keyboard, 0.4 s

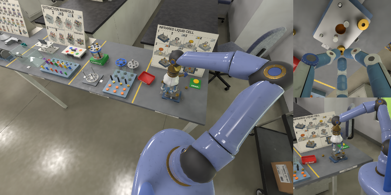R 139 616 440, -1 100 -1, -20 -1 -98, 8, tips 0 -12 147, 10 6 147, -10 6 146. Base. Camera 702, 0 85 53, 100 0 0

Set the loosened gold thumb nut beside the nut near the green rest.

> r3 e43 z17 thumb 0 -5 0 index 3 2 0 middle -3 2 0
